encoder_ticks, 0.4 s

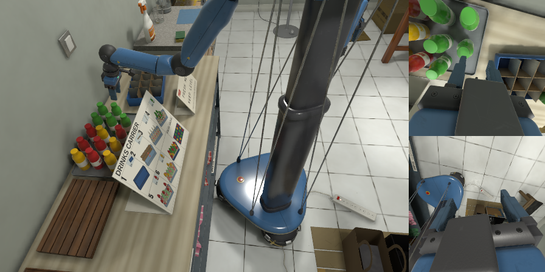R joints 49 4 110 0 -114 -49, 321 -495 974, 0 0 -100, 0 -100 0, 94. L joints 63 26 76 -1 -90 6, 325 713 959, 7 19 -98, 94 -35 0, 44. Torso joints 798. Base. Camera -736 491 1761, 64 -11 -76, -25 -96 -7
2608,2096,3297,2047,751,1487,94,2768,2343,2907,2035,1024,2121,44,798,0,0,2048

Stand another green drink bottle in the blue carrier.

2608,2096,3296,2047,752,1488,94,2807,2366,2857,2040,1048,2083,44,798,0,0,2048
